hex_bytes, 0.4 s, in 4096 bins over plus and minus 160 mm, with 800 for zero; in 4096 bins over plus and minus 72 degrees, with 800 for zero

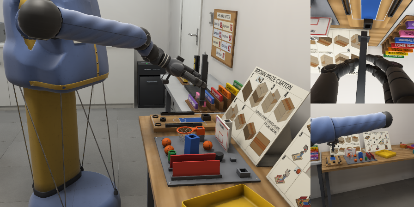R 206 343 1355, 86 51 9, -10 -1 99, 14, tips 0 -18 176, 15 18 177, -15 18 177. Base. Camera 534, 1 31 95, 100 -2 0

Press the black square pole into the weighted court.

7BD8BF8757E78017F2FFF800800800800800800800800800800800800
